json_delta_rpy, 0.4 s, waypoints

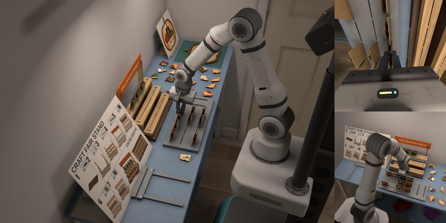R 488 -70 859, 8 0 -100, 99 13 8, 12. Camera 1 1181 2010, 31 -69 -65, -92 -40 -1

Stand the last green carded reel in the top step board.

{"arm": {"position": {"x": 11.1, "y": -10.3, "z": 92.1}, "grip": 0.00}}
